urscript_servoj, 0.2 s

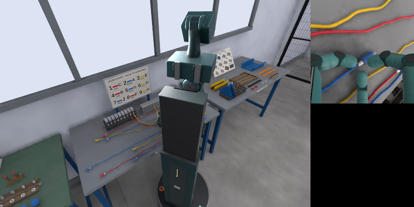R joints -85 -15 109 -23 -66 165, 213 217 16, 50 -25 -83, 0 -96 28, 21, tips 0 -19 136, 16 9 136, -17 10 136. Torso joints 799. Base. Camera -661 -160 1030, 69 39 -62, 43 -90 -8
servoj([-1.4902, -0.2689, 1.9056, -0.3942, -1.1572, 2.8742])
rq_move(218)
set_thumb([0.000, -0.019, 0.136])
set_index([0.016, 0.009, 0.136])
set_middle([-0.017, 0.010, 0.136])
set_torso([0.799])
set_base([0.000, 0.000, 0.0000])

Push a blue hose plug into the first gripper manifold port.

servoj([-1.4679, -0.2767, 1.8817, -0.3931, -1.1094, 2.8613])
set_thumb([0.000, -0.020, 0.136])
set_index([0.016, 0.009, 0.137])
set_middle([-0.017, 0.010, 0.137])
